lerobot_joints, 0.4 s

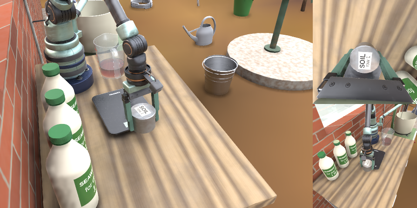R joints 21 29 109 36 -167, 398 -155 68, 9 -3 -100, -57 -82 -2, 72. Camera 690 -701 610, -33 72 -61, 91 42 0
{"j1.pos": 21.3, "j2.pos": 29.1, "j3.pos": 109.1, "j4.pos": 36.4, "j5.pos": -166.8, "grip.pos": 90}

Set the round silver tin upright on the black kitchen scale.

{"j1.pos": 16.8, "j2.pos": 12.4, "j3.pos": 133.5, "j4.pos": 29.2, "j5.pos": -166.7, "grip.pos": 77}
